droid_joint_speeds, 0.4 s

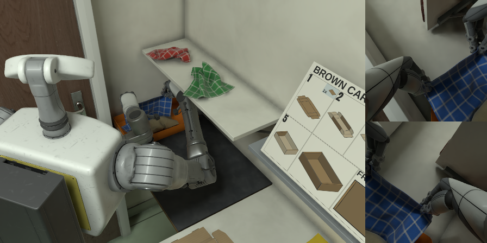R joints 40 13 -20 80 73 -37 -42, 789 23 157, 41 59 -69, 39 57 72, 0, tips 17 43 136, 26 56 136, 6 54 135, -11 52 132. L joints 26 4 -41 91 -60 -96 75, 649 139 156, 50 46 -73, -54 -49 -68, 0, tips 17 -43 135, 25 -55 136, 6 -52 136, -11 -51 131. Torso joints 737. Base. Camera -462 -523 1108, 72 27 -64, 34 -94 -1

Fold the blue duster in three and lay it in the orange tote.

[0.10, -0.05, -0.06, -0.18, -0.09, 0.00, 0.04, 1.00, 0.000, 0.000, 0.000, 0.000, 0.000, 0.000, 0.000, 0.000, 0.000, 0.000, 0.000, 0.000, -0.01, 0.02, 0.09, -0.02, 0.12, 0.06, 0.00, 1.00, 0.000, 0.000, 0.000, 0.000, 0.000, 0.000, 0.000, 0.000, 0.000, 0.000, 0.000, 0.000, 0.000, 0.000, 0.000, 0.000]
